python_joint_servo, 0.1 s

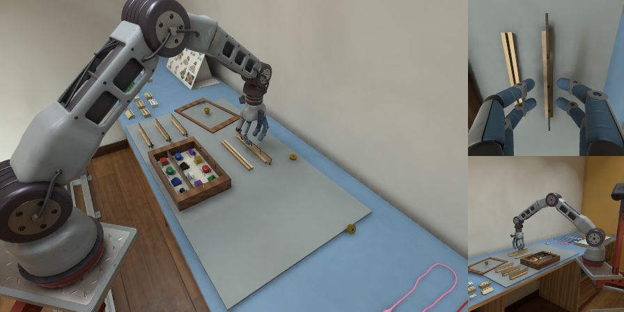R joints 34 49 78 1 54 13, 860 -369 833, -1 1 -100, 68 -73 -2, 35, tips 18 -25 146, 18 25 146, -18 25 146, -18 -25 146. Torso joints 345. Base. Camera 53 -458 1402, 76 15 -63, 19 -98 0
arm.servo_j([0.589, 0.848, 1.357, 0.010, 0.950, 0.227])
arm.gripper.move(0.035)
arm.move_thumb(0.018, -0.025, 0.146)
arm.move_index(0.018, 0.025, 0.146)
arm.move_middle(-0.018, 0.025, 0.146)
arm.move_ring(-0.018, -0.025, 0.146)
torso.move(0.345)
base.move(0.000, 0.000, 0.000)

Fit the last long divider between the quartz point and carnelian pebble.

arm.servo_j([0.591, 0.861, 1.343, 0.009, 0.945, 0.225])
arm.gripper.move(0.034)
arm.move_thumb(0.018, -0.024, 0.146)
arm.move_middle(-0.018, 0.024, 0.146)
arm.move_ring(-0.018, -0.024, 0.146)
